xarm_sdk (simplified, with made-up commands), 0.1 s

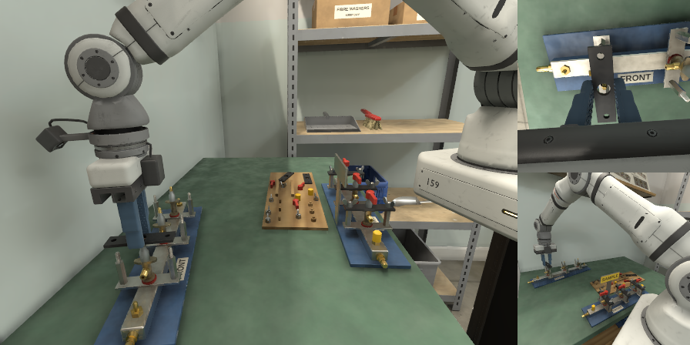R 730 -8 118, 0 0 -100, -14 -99 0, 23. Base. Camera 643 373 320, -23 -92 -31, -97 25 -3
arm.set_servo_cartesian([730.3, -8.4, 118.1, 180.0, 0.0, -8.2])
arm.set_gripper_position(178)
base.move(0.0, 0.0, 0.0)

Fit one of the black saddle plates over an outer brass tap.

arm.set_servo_cartesian([730.5, -8.3, 113.4, 180.0, 0.0, -8.2])
arm.set_gripper_position(3)
base.move(0.1, 0.0, 0.0)
